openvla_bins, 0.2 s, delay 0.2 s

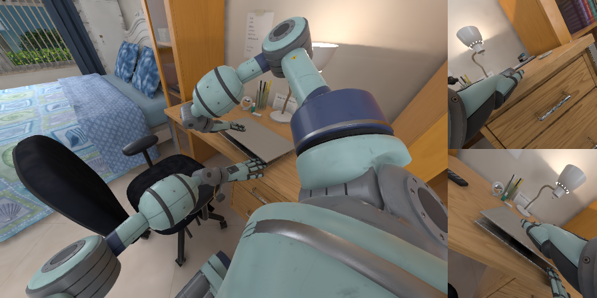R 0 -35 659, 20 69 70, 78 -54 31, 30, tips 55 104 74, 27 144 97, 4 154 102, -17 142 101. L 98 139 624, 41 56 72, -76 65 -8, 30, tips 56 -104 74, 27 -143 98, 4 -154 101, -18 -146 96. Camera 1207, 1 -76 -65

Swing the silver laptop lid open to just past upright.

119 149 135 126 116 130 80 128 128 128 128 128 128 128 128 128 128 128 128 128 128 128 128 128 128 36 128 128 128 128 125 125 128 128 128 128 128 128
